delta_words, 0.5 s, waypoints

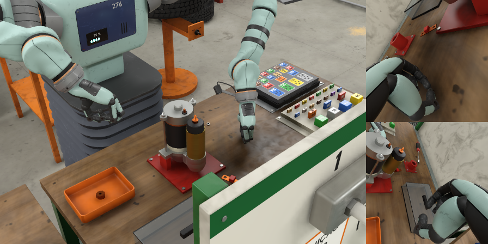R -187 543 727, 1 100 0, 98 -1 -20, 6, tips 14 26 91, 15 53 92, 5 36 62. L 155 792 962, -1 100 0, -15 0 99, 1, tips 15 -28 91, 16 -47 92, 5 -37 55. Base. Camera 795, -2 60 80, 100 3 0

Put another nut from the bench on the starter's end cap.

R right 0 close 1t500500500i500500500m500500500 L left 26 up 66 near 9 cw 12 close 1t501493497i501506497m500499498 B500500500
